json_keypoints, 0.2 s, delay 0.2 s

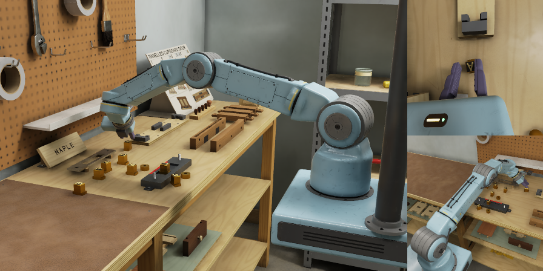R 773 -224 52, 11 -68 -73, -99 -16 0, 26. Base. Camera -49 1279 551, 33 -90 -28, -94 -35 1
{"arm": {"points": [759.9, -142.7, 139.5, 795.6, -220.6, 52.4, 749.7, -227.9, 52.5]}, "base": [0.0, 0.0, 0.000]}

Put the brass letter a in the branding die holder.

{"arm": {"points": [759.6, -143.0, 123.9, 795.3, -220.9, 36.8, 749.4, -228.2, 36.9]}, "base": [0.0, 0.2, 0.000]}
